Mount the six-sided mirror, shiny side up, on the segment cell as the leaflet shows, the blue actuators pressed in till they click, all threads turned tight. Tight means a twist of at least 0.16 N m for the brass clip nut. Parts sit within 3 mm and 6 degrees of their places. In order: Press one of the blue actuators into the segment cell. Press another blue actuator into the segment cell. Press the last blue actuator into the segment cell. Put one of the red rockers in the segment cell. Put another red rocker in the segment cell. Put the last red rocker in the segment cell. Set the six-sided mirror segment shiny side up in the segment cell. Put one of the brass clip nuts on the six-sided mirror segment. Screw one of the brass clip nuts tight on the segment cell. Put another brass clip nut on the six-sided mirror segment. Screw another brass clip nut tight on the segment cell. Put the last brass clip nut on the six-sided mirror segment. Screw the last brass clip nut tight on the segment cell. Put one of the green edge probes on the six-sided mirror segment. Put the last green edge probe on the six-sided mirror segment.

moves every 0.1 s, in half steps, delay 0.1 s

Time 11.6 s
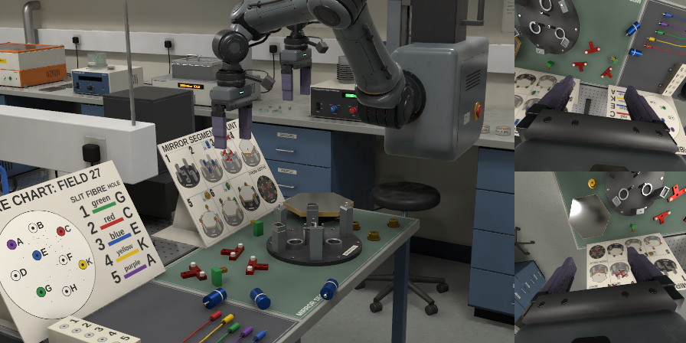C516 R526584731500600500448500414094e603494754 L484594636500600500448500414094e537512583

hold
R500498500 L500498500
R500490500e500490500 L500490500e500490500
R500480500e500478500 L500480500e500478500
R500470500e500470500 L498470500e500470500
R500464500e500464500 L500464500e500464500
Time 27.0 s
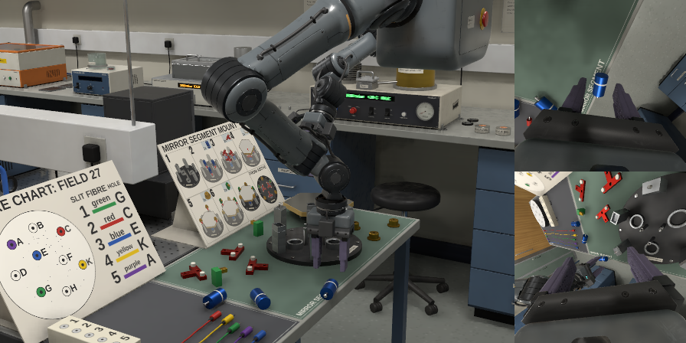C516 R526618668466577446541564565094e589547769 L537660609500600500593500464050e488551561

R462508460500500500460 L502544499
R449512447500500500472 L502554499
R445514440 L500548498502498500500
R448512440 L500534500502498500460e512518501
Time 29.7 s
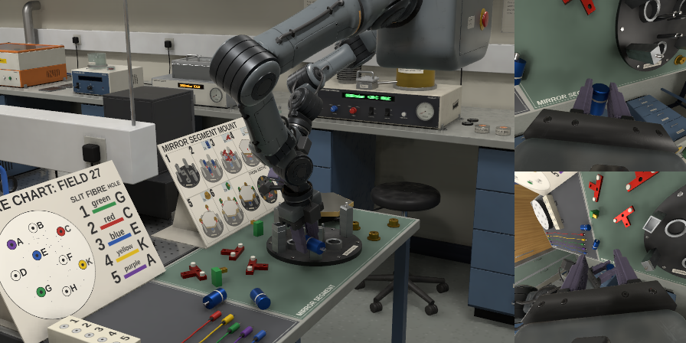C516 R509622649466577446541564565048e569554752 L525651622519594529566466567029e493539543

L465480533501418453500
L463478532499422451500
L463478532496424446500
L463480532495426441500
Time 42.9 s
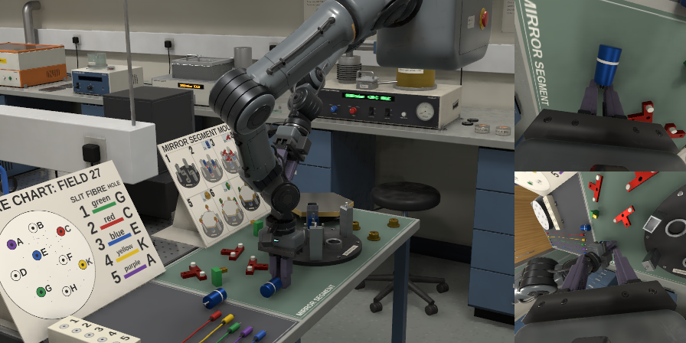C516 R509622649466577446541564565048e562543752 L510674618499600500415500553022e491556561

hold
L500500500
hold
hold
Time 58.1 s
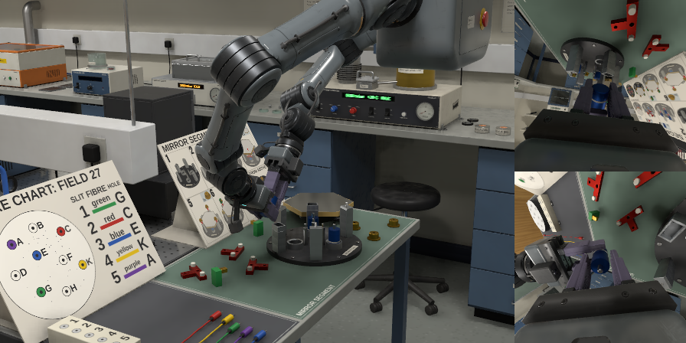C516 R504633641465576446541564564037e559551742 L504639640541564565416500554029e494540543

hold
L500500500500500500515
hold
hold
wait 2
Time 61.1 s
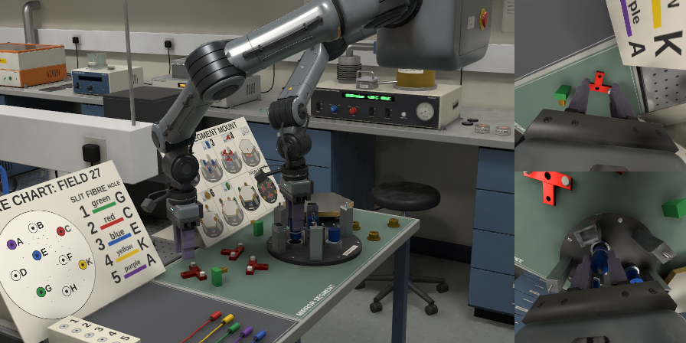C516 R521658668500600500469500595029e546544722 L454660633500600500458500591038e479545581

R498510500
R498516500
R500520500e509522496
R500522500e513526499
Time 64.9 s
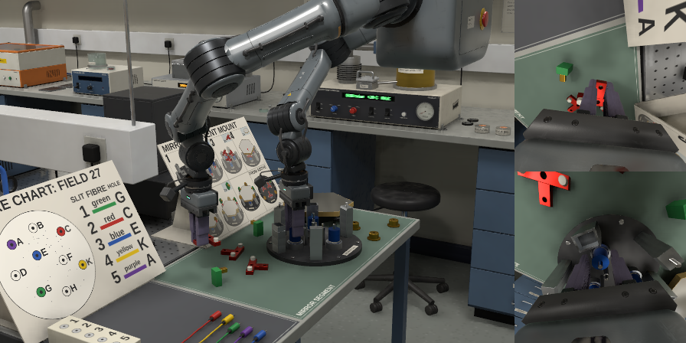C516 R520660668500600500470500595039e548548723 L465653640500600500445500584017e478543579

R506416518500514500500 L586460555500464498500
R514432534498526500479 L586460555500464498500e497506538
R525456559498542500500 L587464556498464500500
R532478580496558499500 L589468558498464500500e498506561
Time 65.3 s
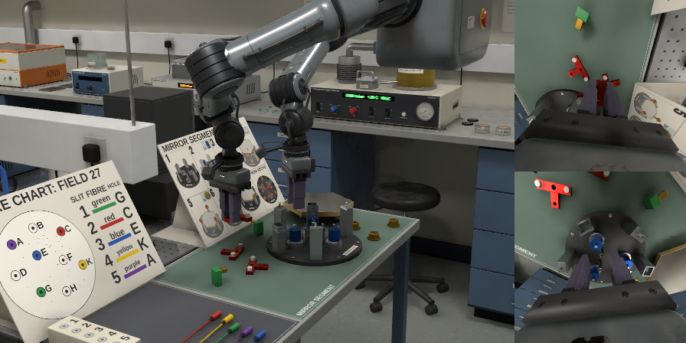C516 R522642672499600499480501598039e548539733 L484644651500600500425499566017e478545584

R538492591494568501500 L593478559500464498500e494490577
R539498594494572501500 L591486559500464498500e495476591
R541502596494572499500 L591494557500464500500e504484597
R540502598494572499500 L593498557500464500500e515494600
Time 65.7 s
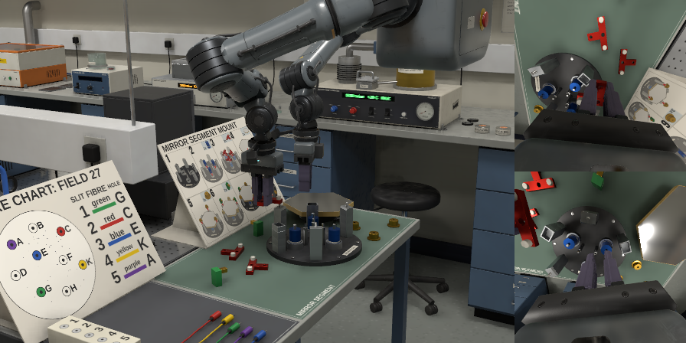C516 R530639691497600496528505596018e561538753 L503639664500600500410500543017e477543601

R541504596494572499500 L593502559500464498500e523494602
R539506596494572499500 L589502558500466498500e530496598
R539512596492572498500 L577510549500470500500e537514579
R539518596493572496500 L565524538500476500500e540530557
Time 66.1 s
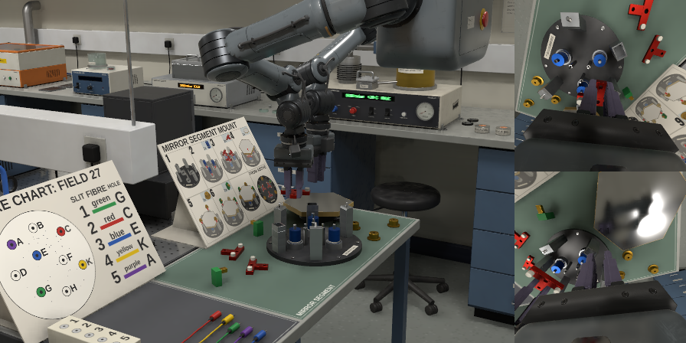C516 R539640712495600493574508566018e582538770 L523639677500600500402500518017e482542623

R540524592491572496500 L543542527500482500500e535536535
R538528591491572496500 L521554513500490500500e527536517
R537532593491572496500 L509552504e518528504
R535532593491572496500 L502540500
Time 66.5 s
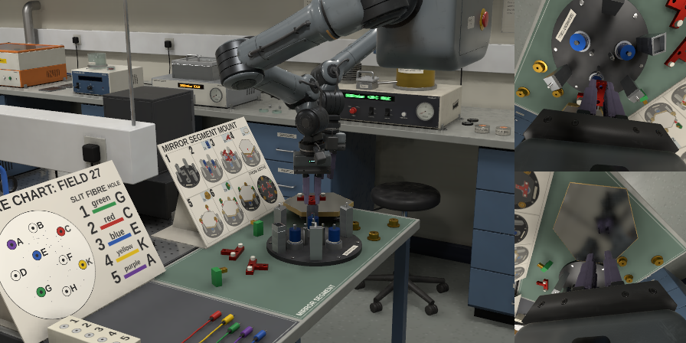C516 R547645733494599490598508516018e604538778 L534647683500600500400500504017e490549632

R537530593491572494500 L498522500
R536528589491568494500 L498506500
R528524571493554496500
R519518550495538497500
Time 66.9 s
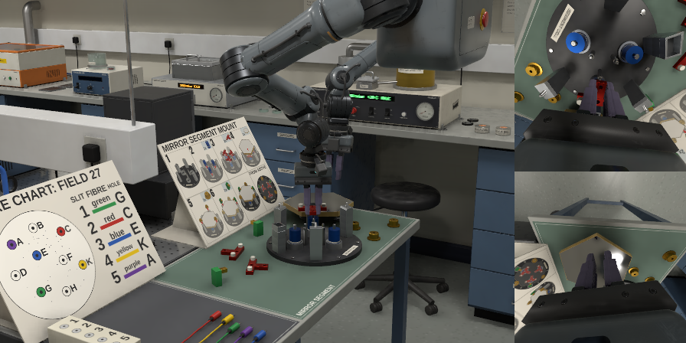C516 R555651753492599487593503463018e618538779 L534653683500600500400500504017e491552632

R510510525497520497500
R502502509
hold
R500500500500500500500
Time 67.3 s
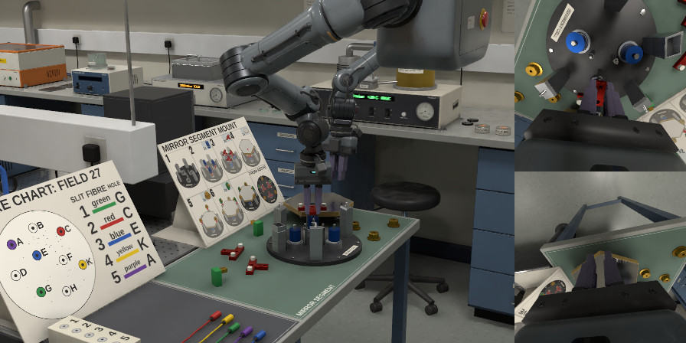C516 R558654760491599485584500446018e622538779 L534653683500600500400500504017e491552632

hold
L502502499
L502506499
R500500498 L502512499
L502514499
L502516499
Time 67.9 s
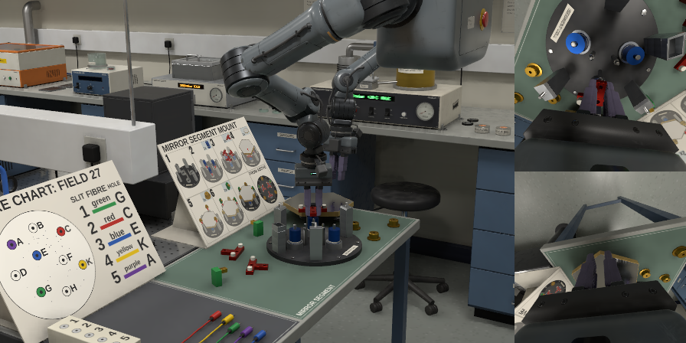C516 R558654760491598485584500446018e622538779 L534654683500600500400500504017e492553632

L500516498
L500512500
L500508500
hold
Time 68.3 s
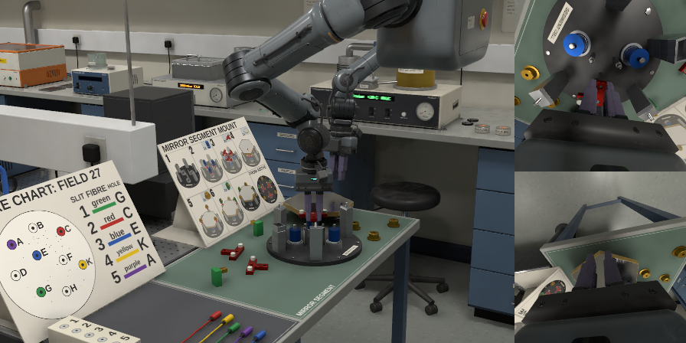C516 R558654760491599485584500446018e622538779 L534658683500600500400500504017e493555632

hold
hold
L500500500500500500510
hold
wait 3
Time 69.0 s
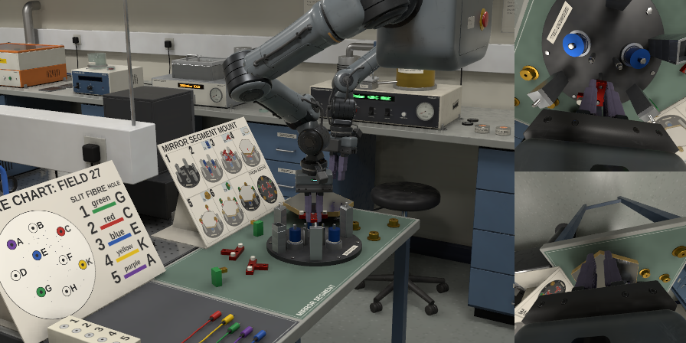C516 R558654760491598485584500446018e622538779 L534658683500600500400500504017e493555632

hold
L500496500
L500480500
L498460500
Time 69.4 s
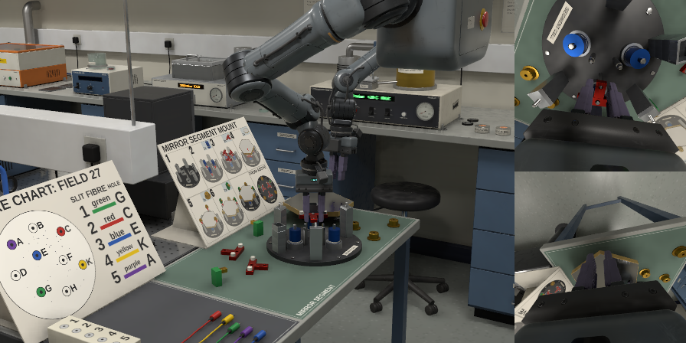C516 R558654760491598485584500446018e622538779 L534658683500600500400500504027e493555632

L492438500500506500500
L482426496500514500500
L463434491498528500500e466446488
L444456485498542500511e464446479
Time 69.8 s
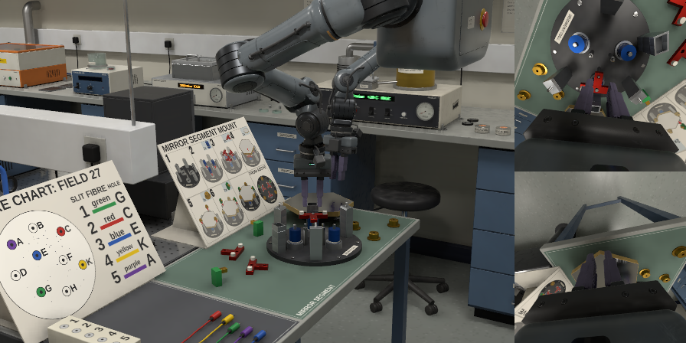C516 R558654760491598485584500446018e622538779 L533645682500600500400500509027e489548630

L423476478500558500500e462452462
Re496494501 L410492472500570500500e462456452
L402498472500574500500e468456453
L401500474500576500500e473458457
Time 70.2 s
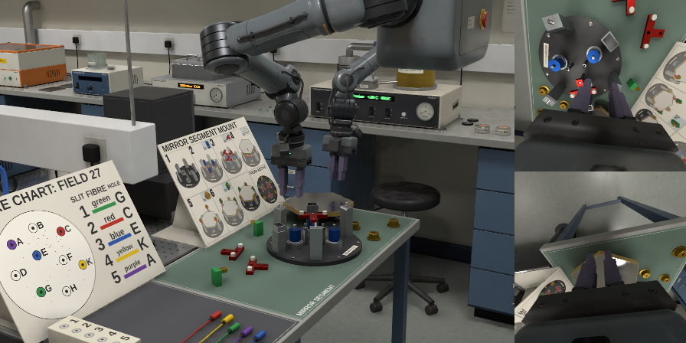C516 R558654760491598485584500446018e621538780 L517639678500600500413500549038e480538623

R500500500 L405506475500576500500e480464464
L409516474500576500500e485470470
L415532476500578500500
L425548478500578500500
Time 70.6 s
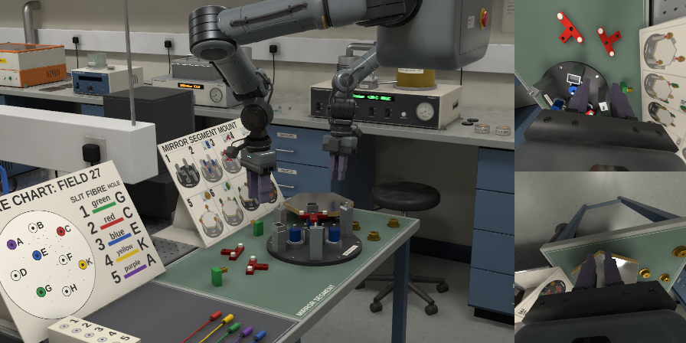C516 R558654760491598485584500446018e621538780 L496641672500600500453500589038e476529615

L434564482500578500500e505524497
L442572486502574500500e509544496
L456564487502558500500e511544498
L470544489500542502500e509530504
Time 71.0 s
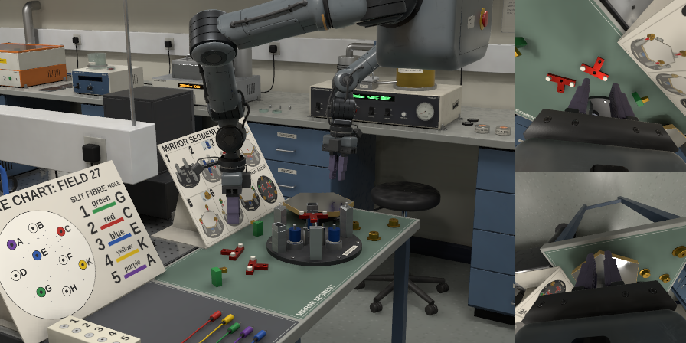C516 R558654760491599485584500446018e621538780 L481654668501600500509500600038e476534614

L484522496500522502500
hold
hold
hold
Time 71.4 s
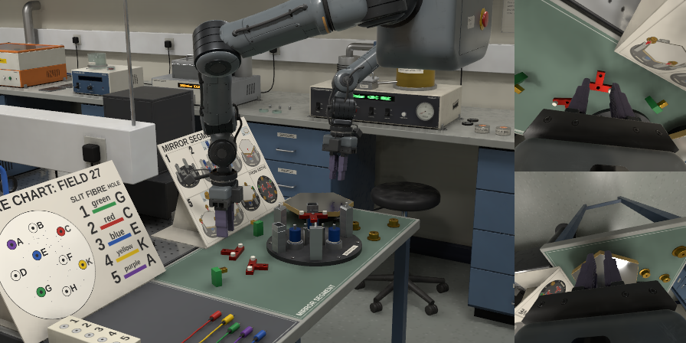C516 R558654760491599485584500446018e621538780 L477660667500600500529500596038e478538614

hold
L500512500e505516497
L500528500e510530492
L502546499
L502554500
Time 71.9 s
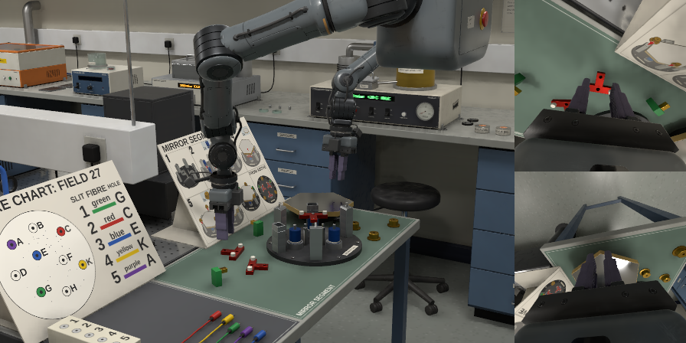C516 R558654760491598485584500446018e621538780 L477663667500600500528500596038e479541614

L502548500
L500534498
L500516500
L500504500
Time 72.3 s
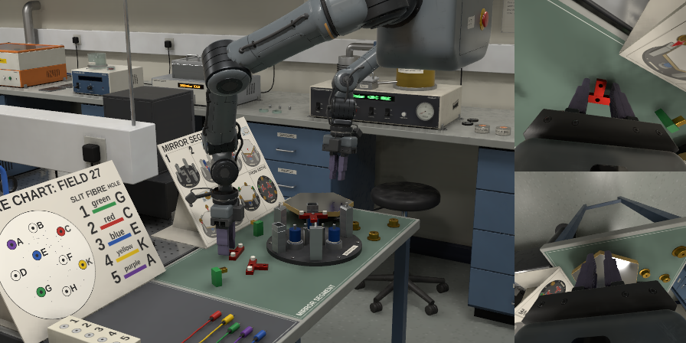C516 R558654760491599485584500446018e621538780 L477673667500600500528500596038e483548617

hold
L500500500500500500462
L500500500
hold
hold
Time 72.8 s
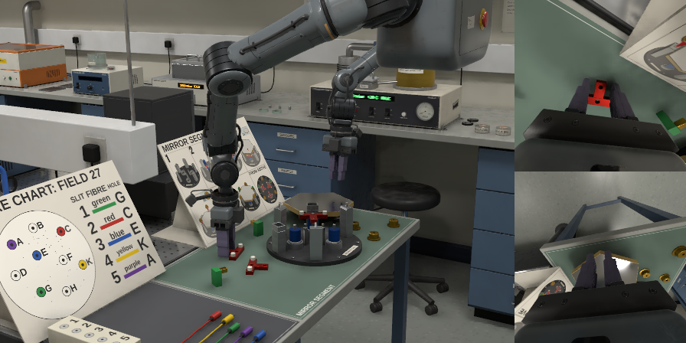C516 R558654760491598485584500446018e621538780 L477673667500600500528500596038e483549617

hold
hold
L500496500
L500478500
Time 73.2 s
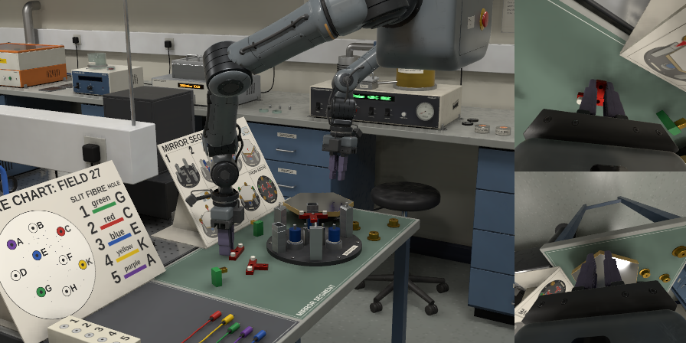C516 R558654760491598485584500446018e621538780 L477674667500600500528500596017e483549617

L502452500
L510426500500502500500
L522408501500504500500
L538406503500506500500
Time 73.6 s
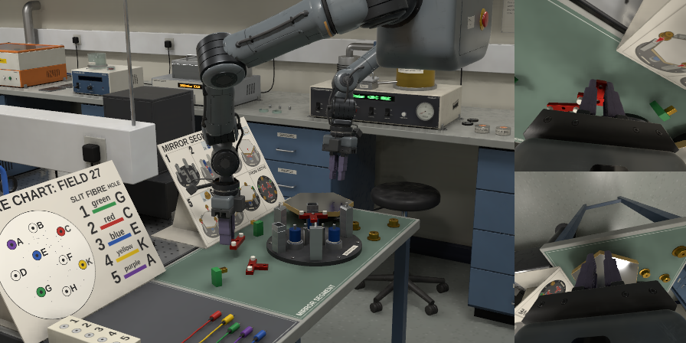C516 R558654760491598485584500446018e621538780 L478664667500600500529500596017e479542613

L554412505500510498500e482448490
L570426506499512498500
L579440504498512500500
L591460505498512500500
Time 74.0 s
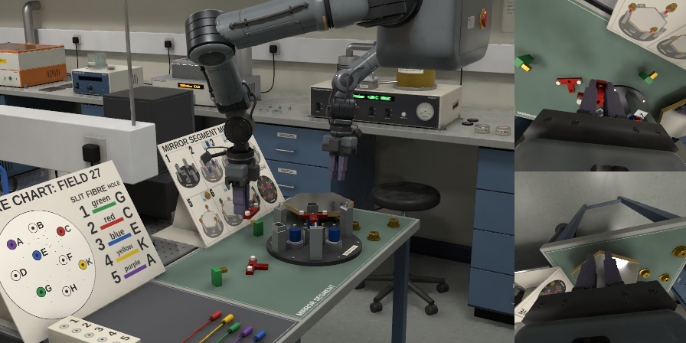C516 R558654760491598485584500446018e621538780 L489644668500600500535500594017e475531610

L599478507500512498500
L607492509500512498500
L609498508498512500500e520516556
L611500508498512500500e526520564
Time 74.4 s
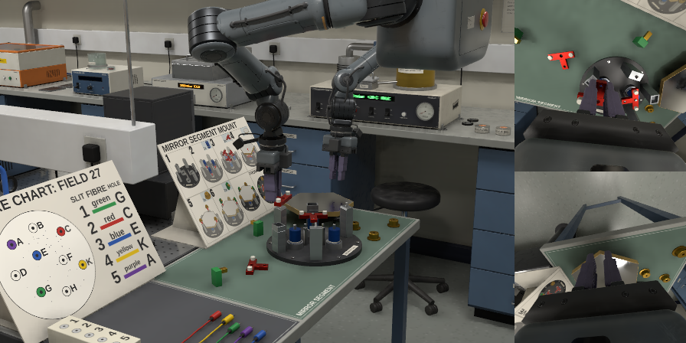C516 R558654760491598485584500446018e621538780 L511638669500600501544500590017e476531615

L607502507500512500500e529524560
L594512504500510500500e532530555
L573524505500508500500e533532545
L549542503e528538527
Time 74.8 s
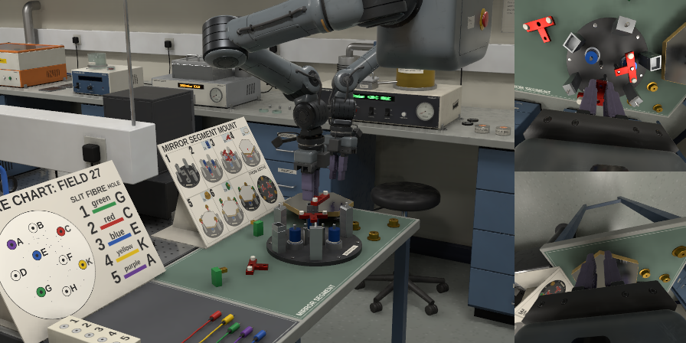C516 R558654760491599485584500446018e621538780 L533640670500600500551500586017e483537629

L526554502500502500500e523538514
L511552498500502498500
L502540500
L498522500500500500500
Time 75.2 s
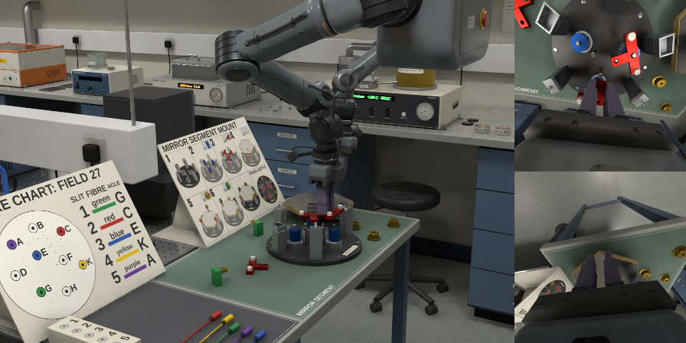C516 R558654760491599485584500446018e621538780 L541650671500600500554500584017e488545633

hold
hold
hold
L500502500
L500506500
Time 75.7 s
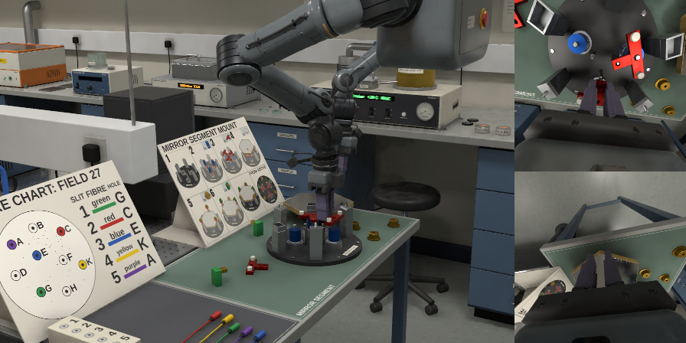C516 R558654760491598485584500446018e621538780 L540653671500600500554500584017e489546633

L500512500
L500516500
L500516500
L500514500
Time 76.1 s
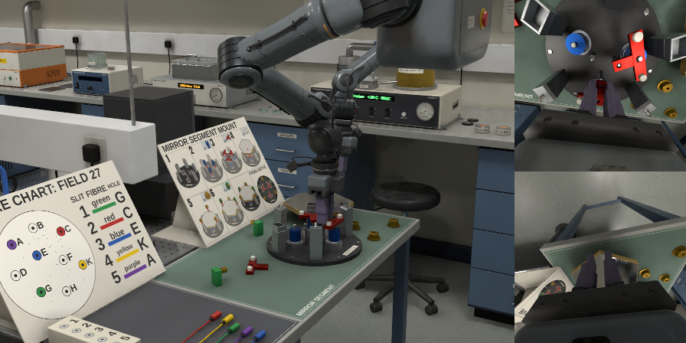C516 R558654760491599485584500446018e621538780 L541656671500600500554500584017e489548632

L500512500
L500510500
hold
hold
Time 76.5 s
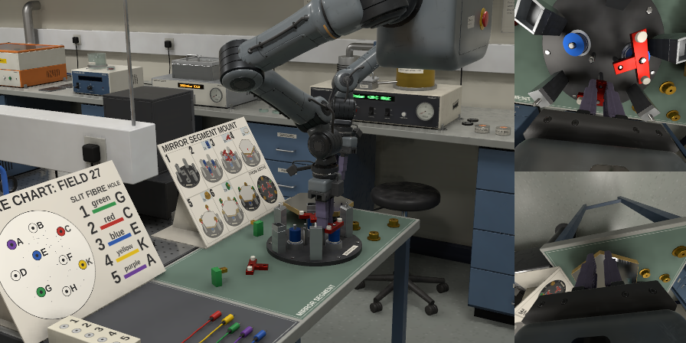C516 R558654760491598485584500446018e621538780 L540658671500600500554500584017e490549632

L500502500500500500510
hold
hold
hold
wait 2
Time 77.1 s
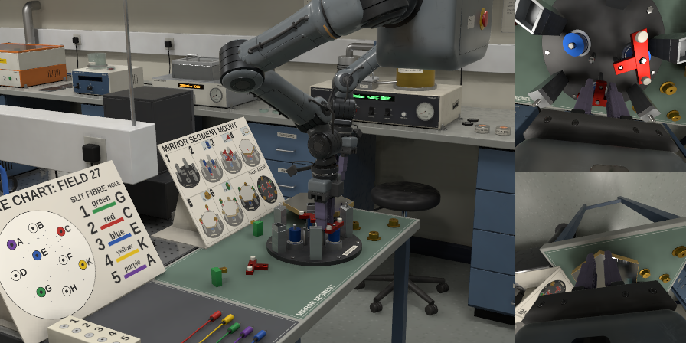C516 R558654760491598485584500446018e621538780 L540658671500600500554500584027e490549632

L500496500
L500480500
L500460500
L495438497500498500500
L486426490500496500500
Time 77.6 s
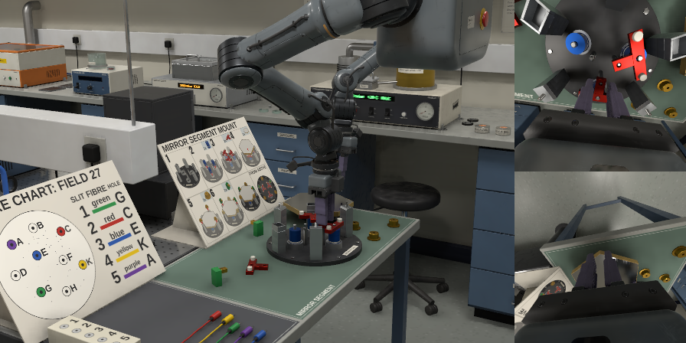C516 R558654760491598485584500446018e621538780 L541654671500600500554500584027e489547632

L470436479500492500500e467452476
L454454468500486500511
L436476456500482500500
L425490445498478500500
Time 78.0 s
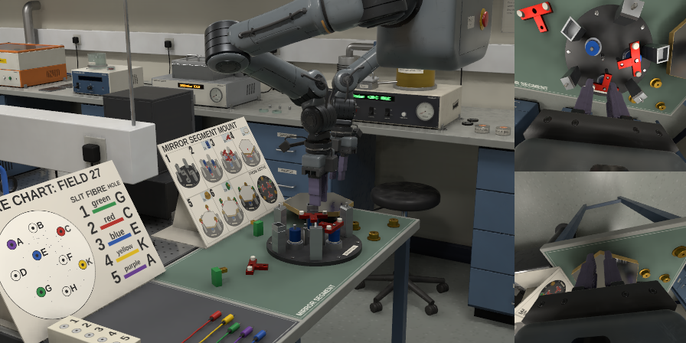C516 R558654760491598485584500446018e621538780 L534640667500600501548500588027e482538626

L419498442498476500500
L417500441500476500500
L417502441500476500500
L421504444500476500500e488478413
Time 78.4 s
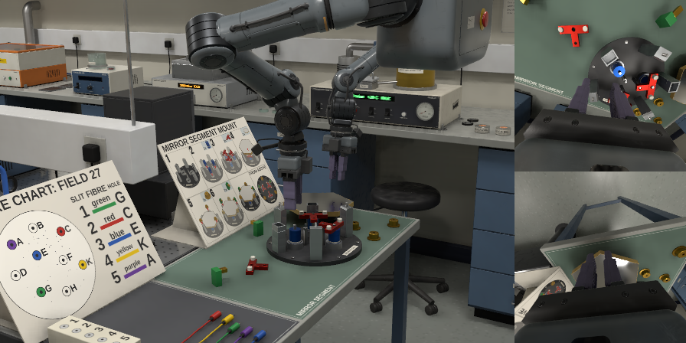C516 R558654760491598485584500446018e621538780 L517639655500600500532500595038e475533606

L431514453500480500500e494482431
L445524462500484500500e500496449
L465540475500490500500
L481554485500494502500
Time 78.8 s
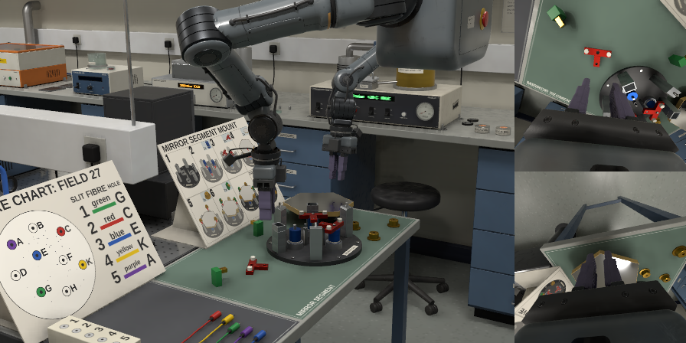C516 R558654760491598485584500446018e621538780 L502642644500600500517500599038e473530590

L493564496
L500566500
L500552500
L500536500
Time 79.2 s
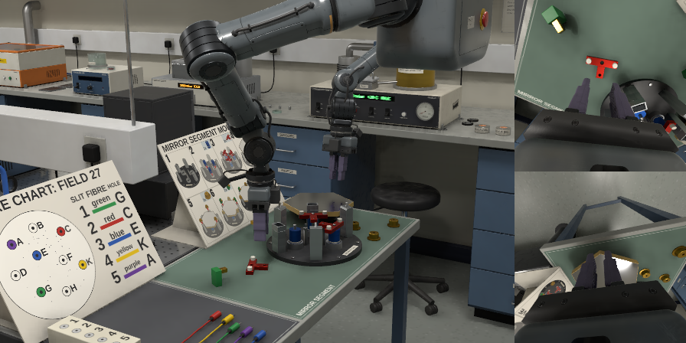C516 R558654760491599485584500446018e621538780 L500655642500600500514500599038e475538590

L500518500
hold
L498500500
hold
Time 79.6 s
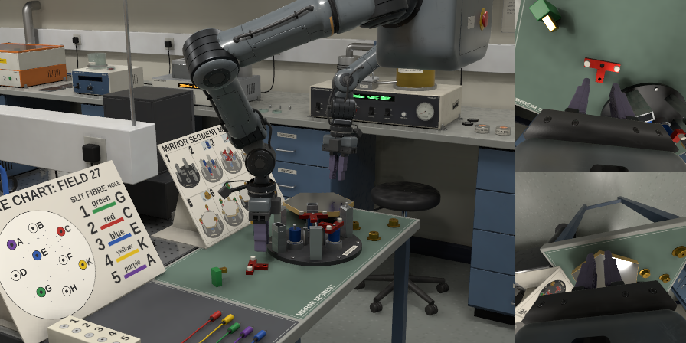C516 R558654760491599485584500446018e621538780 L500660642500600500514500599038e476541591

L500502500
L500512500
L500526500
L502544500
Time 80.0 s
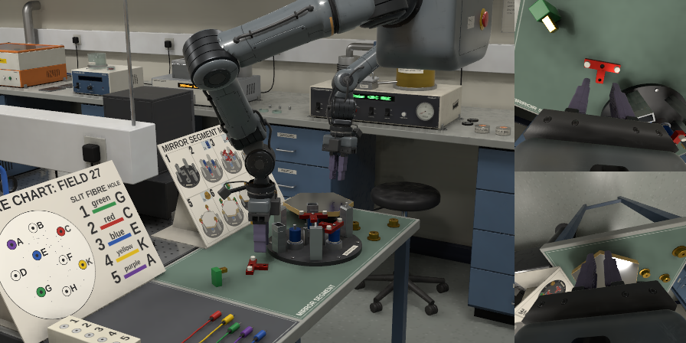C516 R558654760491598485584500446018e621538780 L499660642500600500514500599038e476541592

L502554500500498500500
L502548499
L500534498500500500462e507516512
L500516500
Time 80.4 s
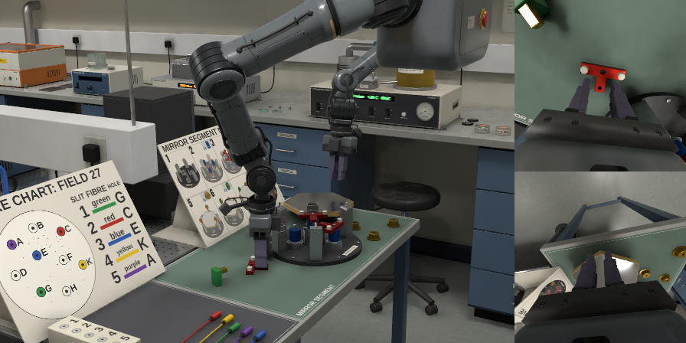C516 R558654760491599485584500446018e621538780 L500671642500600500513500599038e479548594

L500504502
hold
hold
hold
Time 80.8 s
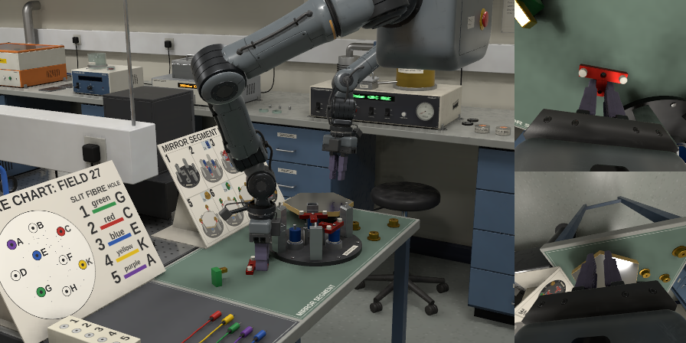C516 R558654760491598485584500446018e621538780 L500674642500600500514500599017e479548595

L500496500
L500478500
L500452500
L498422500
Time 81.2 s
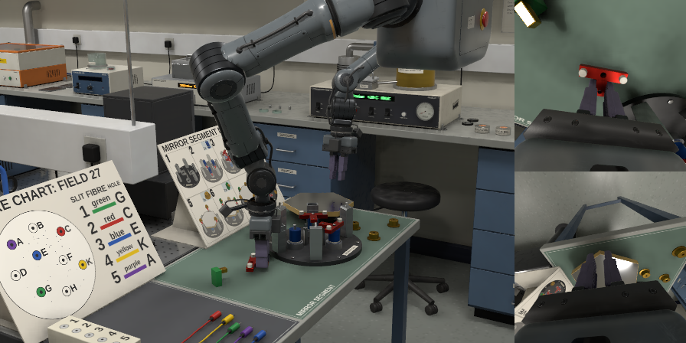C516 R558654760491599485584500446018e621538780 L500672642500600500514500599017e479547595

L500402502500498500500
L501398502e480438481
L508404508500496498500e484442490
L522420522499486498500
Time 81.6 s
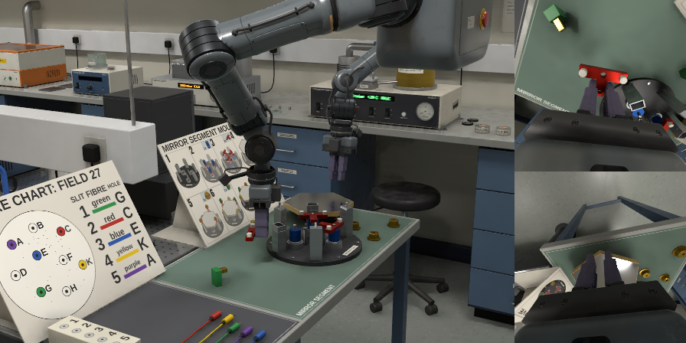C516 R558654760491598485584500446018e621538780 L500649643499600500513500599017e475536589

L536444537498476500500
L554468558500468500500
L565488571500460500500
L572498577500454500500
